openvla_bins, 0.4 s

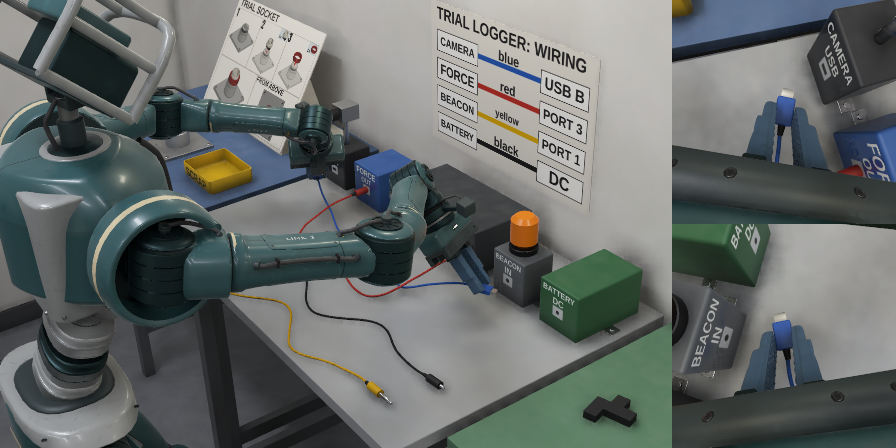R 246 101 1695, 56 82 9, -53 45 -72, 17. L -40 -109 2091, 0 39 92, 99 -10 4, 17. Base. Camera 1006, -6 -87 -49

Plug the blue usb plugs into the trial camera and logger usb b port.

104 103 159 124 82 102 1 124 119 132 132 177 156 0 128 128 128
